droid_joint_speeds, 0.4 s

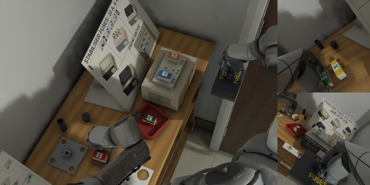R joints -16 34 -19 133 19 -67 12, 405 -283 953, 0 0 -100, 93 36 0, 7, tips 17 40 134, 26 63 136, 7 63 135, -11 64 131. L joints 43 40 -94 95 9 -72 121, 570 194 837, 0 0 -100, -90 -44 0, 26, tips 14 -21 134, 17 -79 135, 7 -47 77, -11 -43 69. Torso joints 930. Camera 60 445 2019, 41 -35 -84, -70 -71 -5

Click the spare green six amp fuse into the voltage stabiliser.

[0.00, 0.00, 0.00, 0.00, 0.00, 0.00, 0.00, 1.00, 0.000, 0.002, 0.000, 0.000, 0.000, 0.000, 0.000, 0.000, 0.000, 0.000, 0.000, 0.000, 0.03, 0.06, 0.04, 0.14, 0.04, -0.09, -0.04, 0.90, 0.001, -0.012, -0.005, 0.001, 0.011, -0.005, 0.000, 0.000, -0.006, 0.000, 0.000, -0.007, 0.000]
